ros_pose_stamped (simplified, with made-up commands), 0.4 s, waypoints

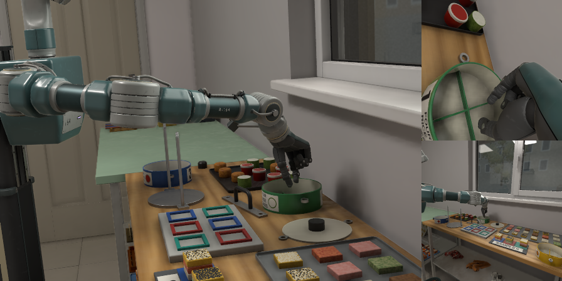R 684 -8 908, 15 -8 -99, 42 91 -1, 12, tips 15 28 124, 15 65 125, 6 44 74, -10 40 66, -21 39 60. Base. Camera 698 -1345 1272, -16 97 -18, 99 15 -7
pose: {position: {x: 0.6839, y: -0.0077, z: 0.9084}, orientation: {x: 0.213, y: 0.973, z: -0.022, w: 0.083}}
gripper: {position: 0.0119}
thumb: {thumb_x: 0.0147, thumb_y: 0.0275, thumb_z: 0.1243}
index: {index_x: 0.0150, index_y: 0.0653, index_z: 0.1251}
middle: {middle_x: 0.0063, middle_y: 0.0437, middle_z: 0.0741}
ring: {ring_x: -0.0101, ring_y: 0.0403, ring_z: 0.0659}
little: {little_x: -0.0214, little_y: 0.0391, little_z: 0.0597}
base: {forward: 0.0000, left: 0.0000, turn_left: 0.000}

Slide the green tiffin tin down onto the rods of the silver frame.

pose: {position: {x: 0.6826, y: -0.0018, z: 0.8594}, orientation: {x: 0.209, y: 0.974, z: -0.016, w: 0.085}}
gripper: {position: 0.0122}
thumb: {thumb_x: 0.0147, thumb_y: 0.0274, thumb_z: 0.1242}
index: {index_x: 0.0146, index_y: 0.0659, index_z: 0.1256}
middle: {middle_x: 0.0059, middle_y: 0.0436, middle_z: 0.0732}
ring: {ring_x: -0.0101, ring_y: 0.0403, ring_z: 0.0660}
little: {little_x: -0.0208, little_y: 0.0386, little_z: 0.0595}
